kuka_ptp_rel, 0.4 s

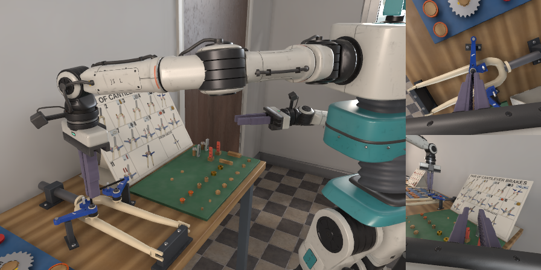R joints 31 6 -66 88 104 -19 -73, 379 269 159, 12 99 0, 99 -12 0, 22. L joints 82 112 -94 61 98 -81 64, 121 781 120, 0 0 -100, 90 43 0, 4. Torso joints 384. Base. Camera -550 754 513, 87 -32 -37, -34 -94 1

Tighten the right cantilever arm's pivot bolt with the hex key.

R: PTP_REL {A1 0.04, A2 -0.02, A3 -0.04, A4 -0.02, A5 -0.04, A6 0.03, A7 0.07}
L: PTP_REL {A1 0.29, A2 0.84, A3 -0.51, A4 0.90, A5 0.06, A6 0.44, A7 -15.20}
L: GRIP(0.0)
